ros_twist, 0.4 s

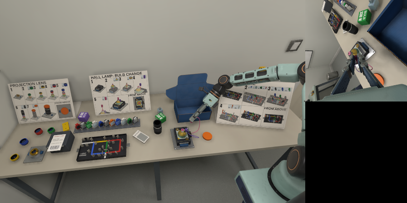R 469 250 134, -24 65 -72, 75 -34 -56, 11. Base. Camera -171 510 896, 73 -3 -68, -9 -99 -5

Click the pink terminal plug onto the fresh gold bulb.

twist: {linear: {x: -0.027, y: 0.040, z: 0.024}, angular: {x: 0.48, y: -0.48, z: 0.25}}
gripper: {position: 0.000}
cmd_vel: {linear: {x: 0.000, y: 0.000}, angular: {z: 0.000}}
